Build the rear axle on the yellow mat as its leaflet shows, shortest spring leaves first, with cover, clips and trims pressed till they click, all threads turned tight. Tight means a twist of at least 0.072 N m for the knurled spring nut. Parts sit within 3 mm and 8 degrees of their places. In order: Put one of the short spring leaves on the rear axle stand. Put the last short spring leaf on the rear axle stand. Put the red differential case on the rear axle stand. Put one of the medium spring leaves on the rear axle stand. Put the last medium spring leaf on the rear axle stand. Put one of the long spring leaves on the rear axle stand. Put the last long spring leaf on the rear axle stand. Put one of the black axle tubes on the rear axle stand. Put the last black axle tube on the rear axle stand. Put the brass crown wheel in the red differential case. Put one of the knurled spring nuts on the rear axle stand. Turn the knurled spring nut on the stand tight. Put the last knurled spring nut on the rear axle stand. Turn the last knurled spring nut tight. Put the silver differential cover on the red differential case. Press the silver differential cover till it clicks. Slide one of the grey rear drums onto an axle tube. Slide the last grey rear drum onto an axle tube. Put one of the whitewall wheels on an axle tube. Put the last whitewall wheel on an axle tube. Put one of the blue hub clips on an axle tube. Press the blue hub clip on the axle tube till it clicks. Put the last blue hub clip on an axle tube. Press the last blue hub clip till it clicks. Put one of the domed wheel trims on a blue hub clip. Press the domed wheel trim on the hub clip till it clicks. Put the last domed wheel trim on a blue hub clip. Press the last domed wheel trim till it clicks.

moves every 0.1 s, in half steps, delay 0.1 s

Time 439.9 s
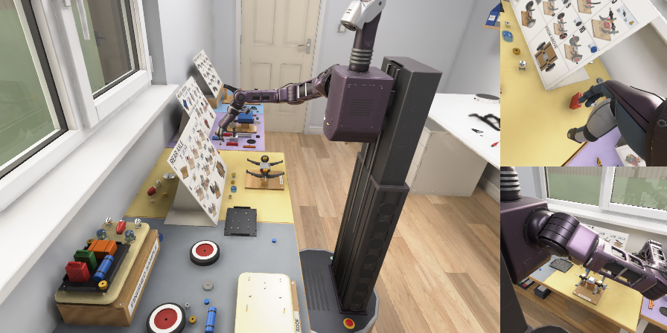C529 R477649585514599504413514453050t512508605i520570605m505571605r491534555l482533550e555599600

B533500500
B545500500
B554501500
B558501500
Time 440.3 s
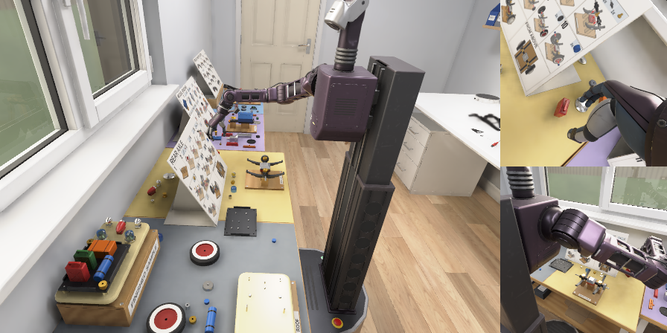C529 R458650585514599504413514453050t512508605i520570605m505571605r491534555l482533550e537599600

B556501500
B552500501
B544500501
B533500500
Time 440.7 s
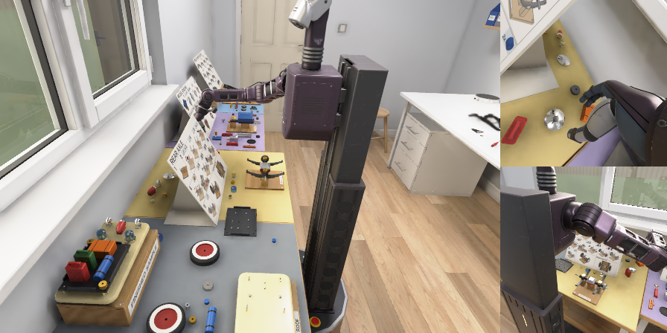C529 R435650585515599504413515453050t512508605i520570605m505571605r491534555l482533550e514599601

B519500500
hold
hold
hold
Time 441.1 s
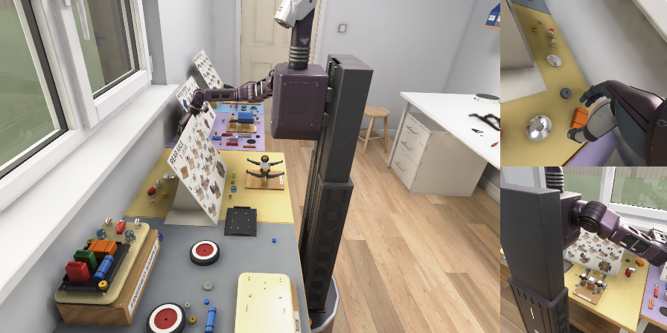C529 R431649586514599504413515453050t512508605i520570605m505571605r491534555l482533550e510599601

hold
hold
hold
hold
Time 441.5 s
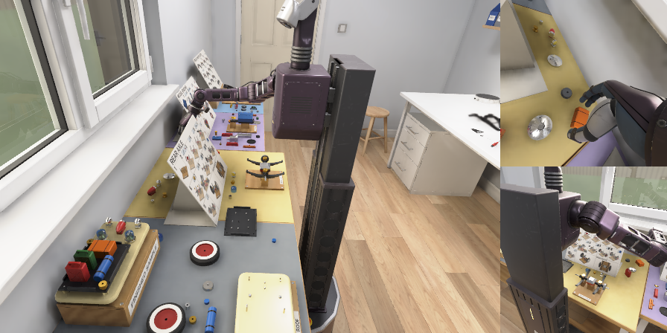C529 R431650586514599504413515453050t512508605i520570605m505571605r491534555l482533550e510599601

hold
R484498487492494503500
R465500474484486506500
R449512467483482510500
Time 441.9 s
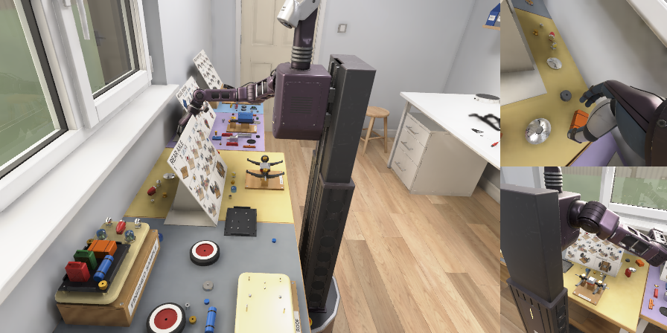C529 R427650583512599499415510448050t512508605i520570605m505571605r491534555l482533550e506601599

R442526467486482513500
R443540465494484515500
R451550466503488514500
R466546472511494511500
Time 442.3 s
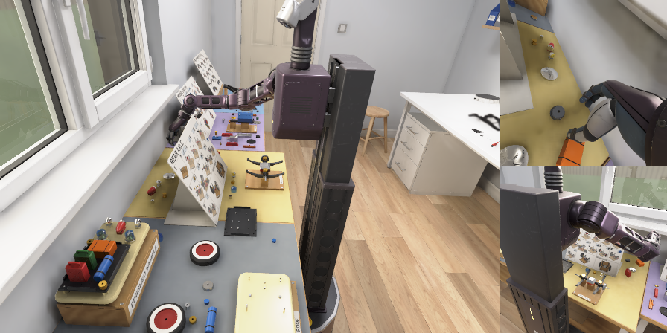C529 R415658576503600494421499438050t512508605i520570605m505571605r491534555l482533550e496606588

R479534478512498507500
R492518488509500504500
R500506496
hold
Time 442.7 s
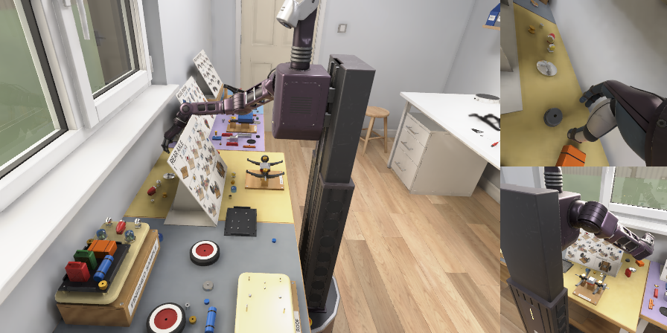C529 R412663574500600500422500437050t512508605i520570605m505571605r491534555l482533550e494608585

hold
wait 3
R503496497
hold
R503498499
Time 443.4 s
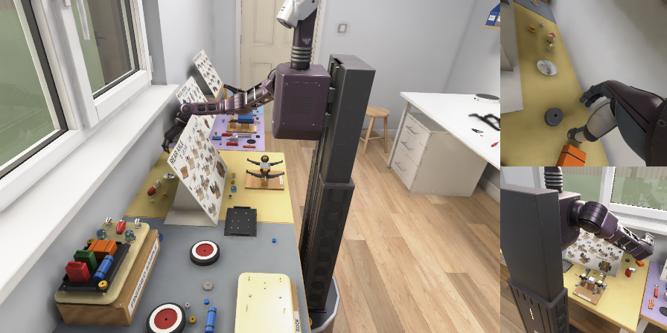C529 R412663574500600500422500437050t512508605i520570605m505571605r491534555l482533550e494608585

hold
hold
R513518486
R525536476
R525544476499498502500
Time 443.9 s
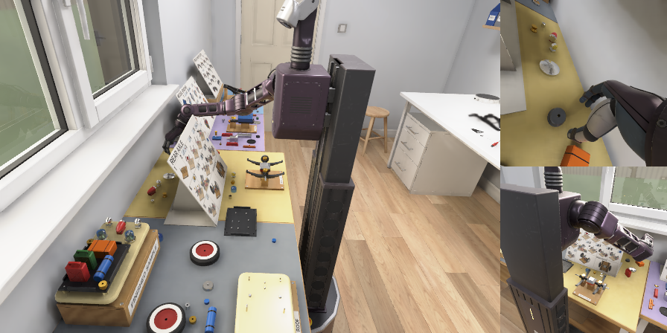C529 R415667571500600500422500438050t512508605i520570605m505571605r491534555l482533550e496610585

R519544482
R511542489
R504538495
R501520498
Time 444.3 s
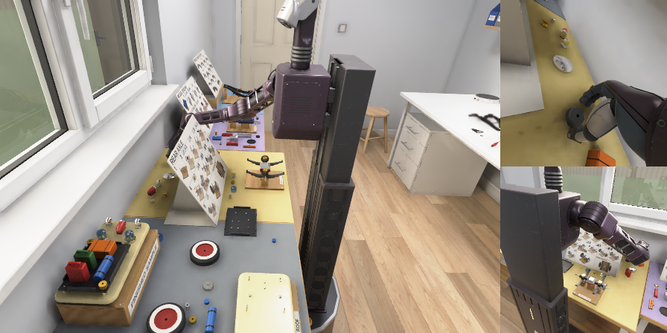C529 R417676569500600500423500437050t512508605i520570605m505571605r491534555l482533550e497614582

hold
hold
Rt500512500i500488500m500488500
hold
R501500498t500508500i500493500m500492500
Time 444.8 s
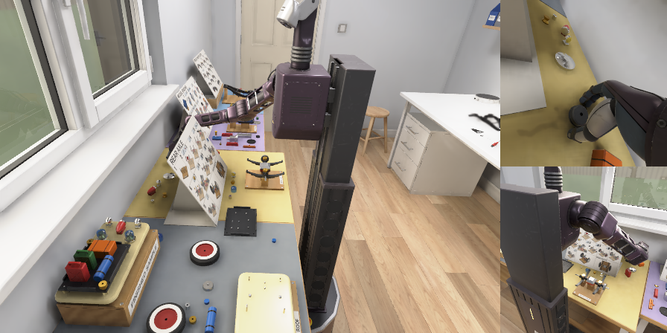C529 R417676569500600500423500437039t512513605i520565606m505565605r491534555l482533550e497614582

Rt501505499i499498499m500498499
Rt501509498i499497499m500497499r500500498l500500498
Rt501512497i499495499m500495498
Rr500500498
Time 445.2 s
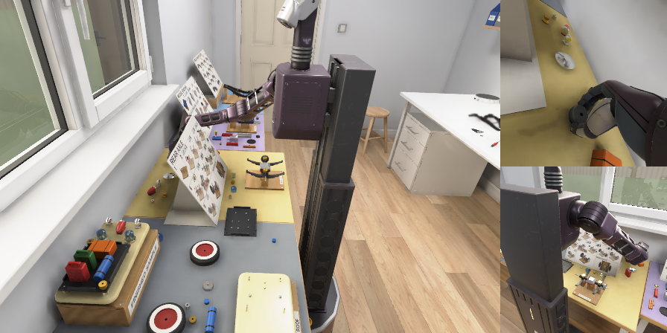C529 R417677569500600500423500437030t513518604i520561605m505561605r491534554l482533549e497614582

Ri499493499m500495499r500500498l501500498
Rr500500498
Rr500500498l501500498
Ri500494499r500500498l500500498
R501496498
R501490498t500511498r500500498l500500498
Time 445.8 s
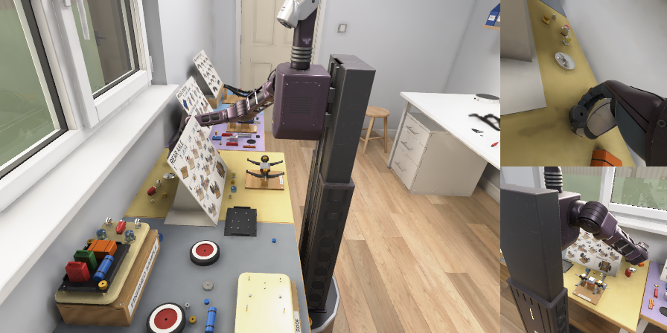C529 R417676569500600500423500437029t513519604i520560605m505560605r492534551l482533546e497614582

R501482498
R503478499r500501498l500501498
R503474499
R503470499
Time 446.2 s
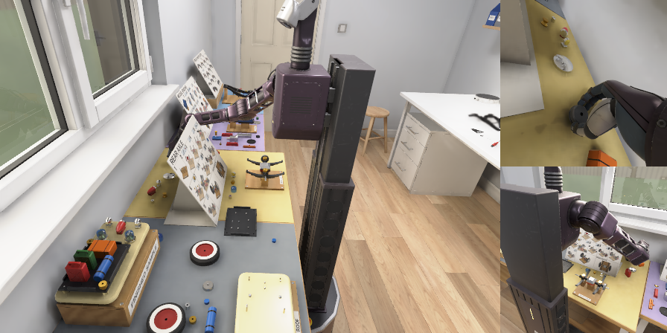C529 R417673569500600500423500437029t512519604i520560605m505560605r492534549l482534544e498613584

R501466498
R501464498m500495498r500501499l500501500
R501470498
R501484498
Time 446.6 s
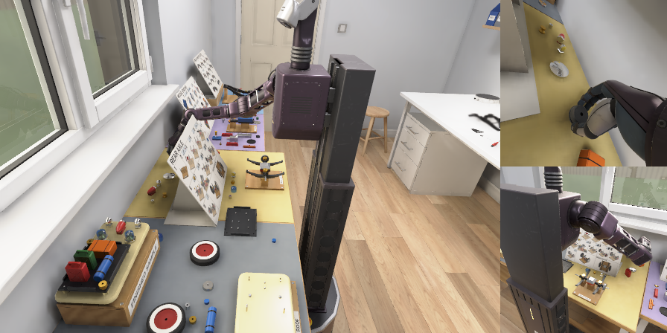C529 R417666569499600500422500437029t512519604i520560605m505560605r492535548l482535543e499611587

hold
hold
R514492519507498503500
R528484540517496505500
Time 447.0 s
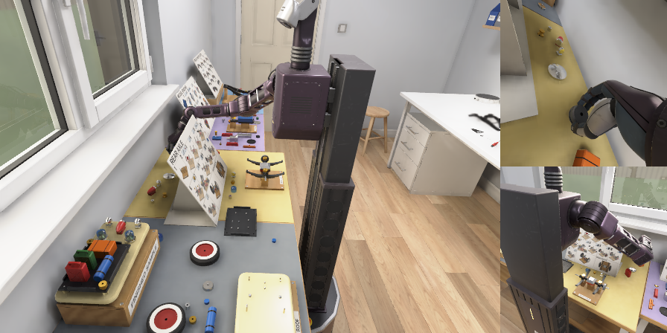C529 R417665569499600500423500437029t512519604i520560605m505560605r492536547l482535543e500610588

R546474565530496506500
R557468581541494507500
R560462589547494507500
R560460593552496505500
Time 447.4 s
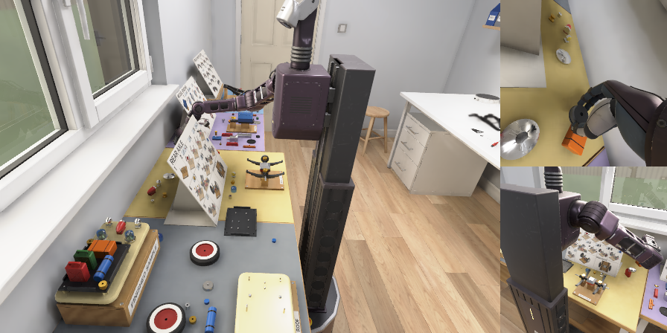C529 R427660585494597524425512435029t512519604i520560605m505560605r492536547l482535543e512603600

R558460594555500504500
R558462594557502505500
R557464596556504507500
R556464598555506508500
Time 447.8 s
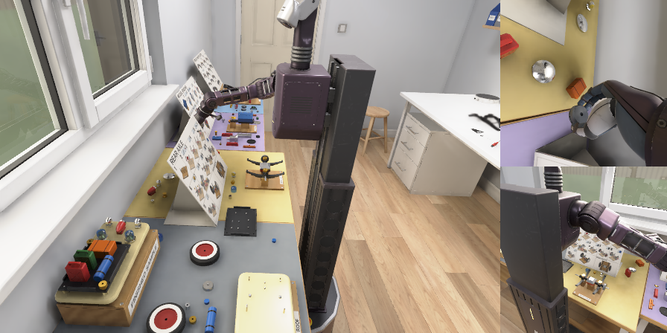C529 R439651607490579561424533445029t512519604i520560605m505560605r492536547l482535543e524591609

R554468602554508510500
R554472603554508510500
R554480602554510510500
R556484602557512509500
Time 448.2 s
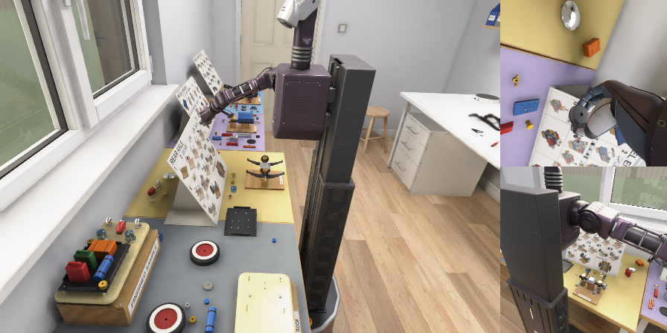C529 R451644631490548587418546465029t512519604i520560605m505560605r492536547l482535543e532580613

R553492595558514507500
R549496584554516506500
R540502563544514504500
R528502540532510501500
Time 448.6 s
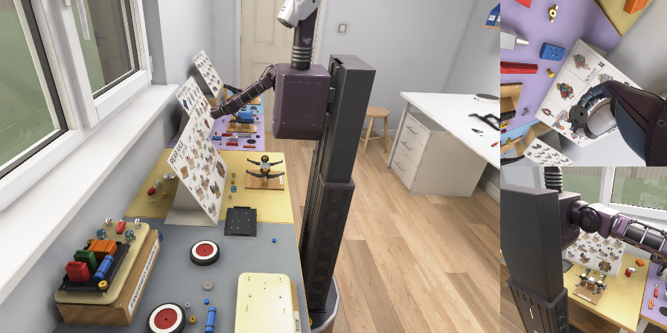C529 R462641650497511599413550492029t512519604i520560605m505560605r492536547l482535543e535582613

R514502517518506499500
hold
hold
R501500498
